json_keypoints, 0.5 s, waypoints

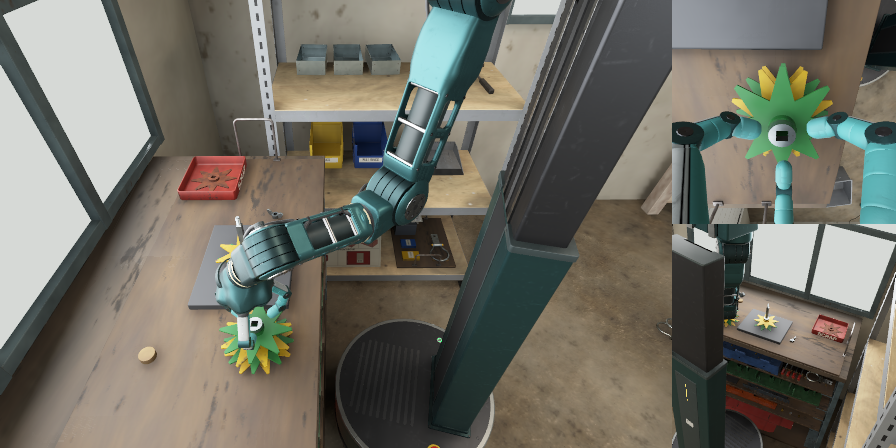R 361 272 897, 0 0 -100, -96 27 0, 52, tips 0 -34 139, 30 17 140, -30 17 140. Base. Camera 118 628 1518, 17 -72 -67, -97 -23 0
{"arm": {"points": [362.1, 271.7, 1016.5, 396.2, 262.0, 896.3, 326.7, 281.4, 896.7], "thumb": [0.0, -34.1, 138.8], "index": [29.9, 17.3, 140.2], "middle": [-29.9, 17.3, 140.0]}, "base": [0.0, 0.0, 0.000]}

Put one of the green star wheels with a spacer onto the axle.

{"arm": {"points": [362.1, 271.7, 992.5, 390.4, 263.6, 872.4, 332.6, 279.8, 872.6], "thumb": [0.0, -27.9, 136.1], "index": [23.8, 13.6, 136.4], "middle": [-23.0, 13.4, 136.2]}, "base": [0.1, 0.0, 0.001]}
